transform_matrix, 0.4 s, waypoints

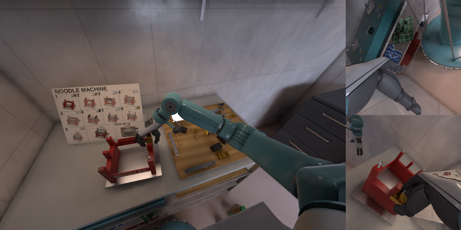R 459 -12 912, -1 1 -100, 11 99 1, 37, tips 15 21 124, 22 73 125, 4 73 125. L 25 337 610, -38 27 -89, -88 21 43, 96, tips 15 12 123, 21 -106 124, 4 -106 125. Base. Head -17 43. Camera 150 -25 1359, 69 -22 -69, -30 -95 0
right matrix: -0.994 0.113 -0.011 0.459 0.113 0.994 0.008 -0.012 0.012 0.007 -1.000 0.912; gripper: 0.037; thumb: 0.015 0.021 0.124; index: 0.022 0.073 0.125; middle: 0.004 0.073 0.125
left matrix: -0.300 -0.876 -0.377 0.025 -0.941 0.207 0.268 0.337 -0.157 0.435 -0.887 0.610; gripper: 0.096; thumb: 0.015 0.012 0.123; index: 0.021 -0.106 0.124; middle: 0.004 -0.106 0.125
base: 0.000 0.000 0.000
head: -0.302 0.759

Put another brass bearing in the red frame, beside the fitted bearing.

right matrix: -0.996 0.091 -0.016 0.458 0.091 0.996 0.006 -0.018 0.017 0.004 -1.000 0.946; gripper: 0.038; thumb: 0.015 0.020 0.124
left matrix: -0.300 -0.876 -0.377 0.025 -0.941 0.207 0.268 0.336 -0.157 0.435 -0.887 0.610
